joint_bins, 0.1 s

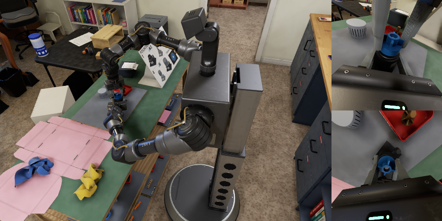R joints 103 20 -116 80 -71 15 17, 601 -207 84, 0 0 -100, -74 -68 0, 45. L joints 53 1 -69 69 -23 -6 -132, 600 -205 38, 31 -89 -33, -94 -33 0, 58. Torso joints 727. Base. Camera 37 776 968, 18 -70 -69, -98 -21 -4

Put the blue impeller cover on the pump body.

126 128 133 126 124 125 169 80 128 128 128 128 128 128 128 106 128 128 128 128
